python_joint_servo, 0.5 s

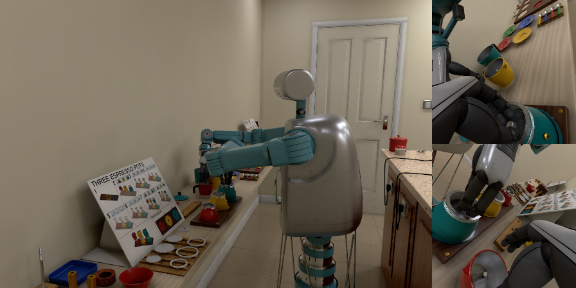R joints 83 39 -70 63 111 -83 -78, 564 -233 104, 0 0 -100, -13 99 0, 87, tips 15 -5 125, 24 98 126, 6 97 126. L joints 85 -7 -87 88 46 -70 53, 439 -188 100, 0 -1 -100, -71 70 0, 14, tips 16 -31 125, 24 -60 125, 7 -60 126. Torso joints 259. Base. Camera -18 1403 551, 30 -94 -16, -95 -31 0
right.servo_j([1.452, 0.686, -1.229, 1.104, 1.929, -1.454, -1.354])
right.gripper.move(0.087)
right.move_thumb(0.015, -0.005, 0.125)
right.move_index(0.024, 0.098, 0.126)
right.move_middle(0.006, 0.097, 0.126)
left.servo_j([1.480, -0.118, -1.520, 1.532, 0.809, -1.218, 0.928])
left.gripper.move(0.014)
left.move_thumb(0.016, -0.031, 0.125)
left.move_index(0.024, -0.060, 0.125)
left.move_middle(0.007, -0.060, 0.126)
torso.move(0.259)
base.move(0.000, 0.000, 0.000)

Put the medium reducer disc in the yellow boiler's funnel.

right.move_thumb(0.015, -0.004, 0.125)
right.move_middle(0.006, 0.097, 0.125)
left.servo_j([1.553, 0.117, -1.494, 1.765, 0.903, -1.235, 0.917])
left.gripper.move(0.023)
left.move_thumb(0.016, -0.028, 0.124)
left.move_index(0.024, -0.065, 0.125)
left.move_middle(0.007, -0.067, 0.125)
